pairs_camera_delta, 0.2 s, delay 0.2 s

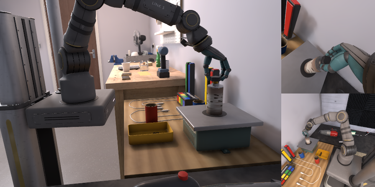R 264 -57 711, 3 97 23, 100 -4 3, 29, tips 14 20 104, 18 60 105, 3 62 105. Base. Camera 365, -5 -97 -24

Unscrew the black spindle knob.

position x=-1 y=-1 z=-6 rotation rx=-1.8 ry=-55.3 rz=-14.9 grip=-15 thumb thumb_x=-1 thumb_y=+10 thumb_z=-2 index index_x=+0 index_y=-7 index_z=-1 middle middle_x=+0 middle_y=-4 middle_z=-1 | base forward=+0 left=+0 turn_left=+0.0
